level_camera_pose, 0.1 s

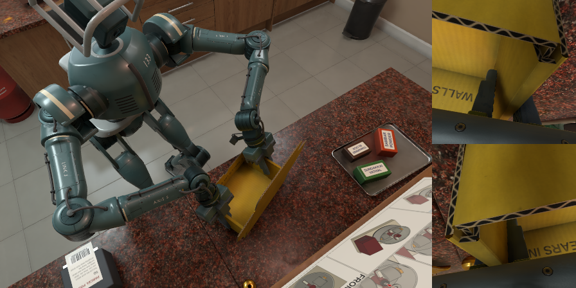R 1 824 244, 40 86 -31, 62 0 79, 9. L 145 810 425, 38 86 -35, 63 4 78, 20. Base. Camera 849, -4 84 55, 100 5 0
R500706311540586469562500579009 L536703356538586465563504578020 B500500500

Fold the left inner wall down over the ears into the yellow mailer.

R500707310540586469562500579005 L537704357539586467563501578010
